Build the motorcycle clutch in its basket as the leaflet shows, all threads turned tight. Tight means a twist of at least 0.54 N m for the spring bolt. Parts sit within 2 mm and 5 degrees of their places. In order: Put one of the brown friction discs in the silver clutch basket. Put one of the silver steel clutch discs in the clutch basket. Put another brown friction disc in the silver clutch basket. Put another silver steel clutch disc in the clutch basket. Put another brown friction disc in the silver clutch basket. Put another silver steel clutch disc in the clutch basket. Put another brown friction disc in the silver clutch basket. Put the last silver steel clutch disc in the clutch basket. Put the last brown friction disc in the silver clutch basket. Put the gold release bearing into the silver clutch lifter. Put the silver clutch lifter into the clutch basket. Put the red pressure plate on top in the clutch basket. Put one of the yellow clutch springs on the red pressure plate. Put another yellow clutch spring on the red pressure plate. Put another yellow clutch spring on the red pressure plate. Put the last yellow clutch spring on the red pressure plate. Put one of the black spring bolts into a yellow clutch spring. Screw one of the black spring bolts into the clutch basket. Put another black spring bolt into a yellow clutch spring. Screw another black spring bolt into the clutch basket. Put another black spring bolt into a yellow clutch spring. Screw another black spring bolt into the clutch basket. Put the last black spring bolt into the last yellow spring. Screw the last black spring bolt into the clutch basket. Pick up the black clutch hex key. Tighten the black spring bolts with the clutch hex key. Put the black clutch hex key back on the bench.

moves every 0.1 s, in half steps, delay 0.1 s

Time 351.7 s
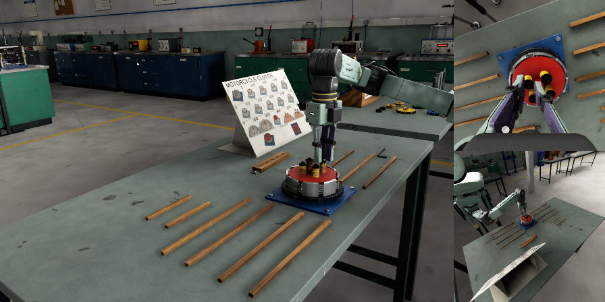C519 R563589496500600500433500426018e616550566

R504500499500384500500e502494502
R504500499500382500500e498510500
R502502500500380500500e502498502
R500504500500388500500e502496502
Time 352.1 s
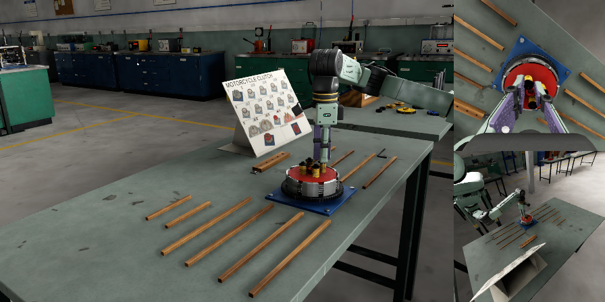C519 R564589496500600500504500400018e617550566

R500500502500432500500
R500500500500474500500
R500500500
hold
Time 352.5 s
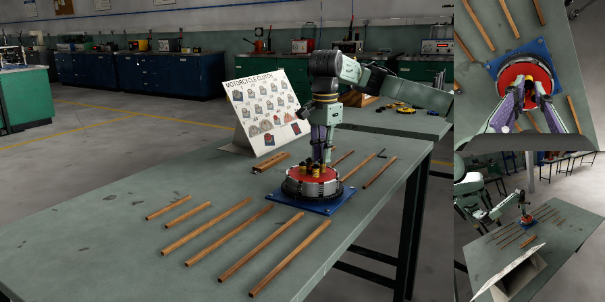C519 R564589496500600500545500411018e617550566

hold
hold
R500500500500500500489
hold
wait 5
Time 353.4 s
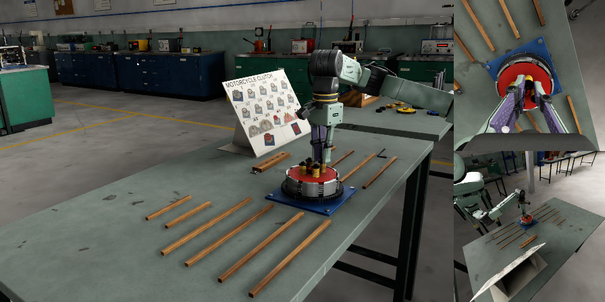C519 R564589496500600500545500411010e617550566

hold
hold
hold
R500500498500528500500
R500500498500574500500e506482501
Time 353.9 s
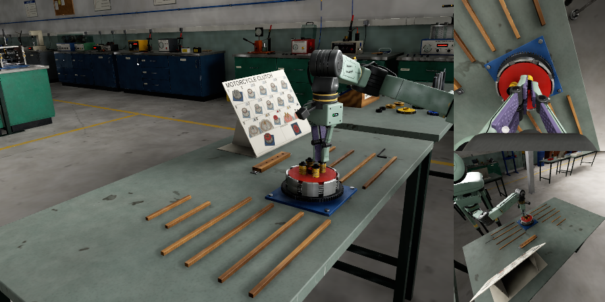C519 R564589496500600500542500409005e617550566

R498500498500606500500
R498500498500618500500e510474500
R498500498498618500500e512470500
R498500500500618500500
